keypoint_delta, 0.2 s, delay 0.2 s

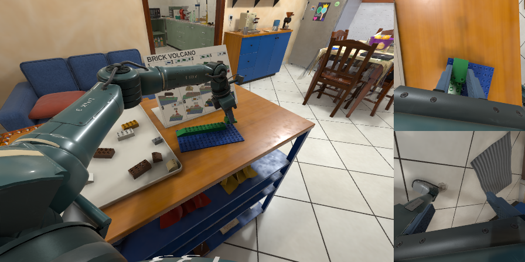R 281 813 -277, -22 90 -37, 21 -33 -92, 110. L 137 376 562, 36 93 11, 26 1 -97, 30. Base. Head 30 39. Camera 1294, 0 63 78, 100 0 0

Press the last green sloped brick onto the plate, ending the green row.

L499517501491500527507501469 B500500500
